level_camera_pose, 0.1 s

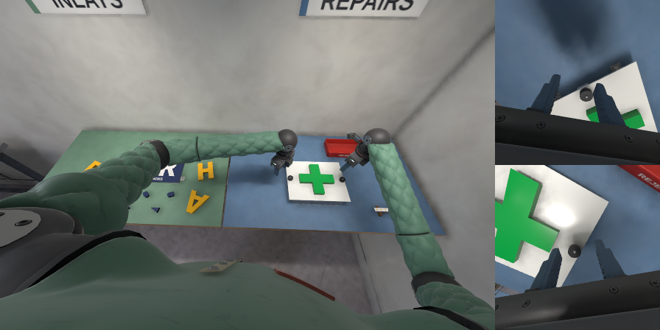R 474 725 503, -9 99 9, 79 1 61, 50. L 158 741 496, 4 100 1, 71 -4 70, 50. Base. Camera 859, 0 82 58, 100 0 0
R619681376491599509579501561050 L540685374504600501571496570050 B500500500

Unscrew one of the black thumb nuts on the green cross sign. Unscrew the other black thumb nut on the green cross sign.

R619685371497600503579500562050 L548687372502600501594498535050
